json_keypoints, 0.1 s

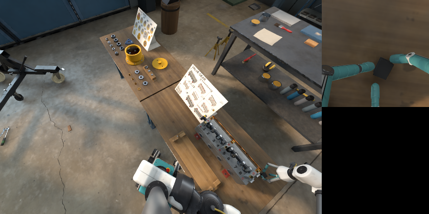R 392 -652 33, 0 0 -100, -79 -62 0, 40, tips 0 -8 199, 31 17 199, -31 17 199. Base. Camera 87 16 1016, 39 21 -89, 46 -89 -1
{"arm": {"points": [392.0, -652.3, 152.8, 415.5, -633.8, 32.8, 368.4, -670.8, 32.9], "thumb": [0.0, -8.5, 199.4], "index": [30.6, 17.5, 199.4], "middle": [-30.7, 17.5, 199.2]}, "base": [0.0, 0.0, 0.000]}

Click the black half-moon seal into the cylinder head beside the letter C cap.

{"arm": {"points": [394.6, -649.5, 131.1, 416.2, -629.1, 11.0, 372.3, -669.8, 11.2], "thumb": [0.0, -8.4, 199.4], "index": [30.7, 17.4, 199.4], "middle": [-30.9, 17.5, 199.3]}, "base": [0.1, -0.1, 0.000]}
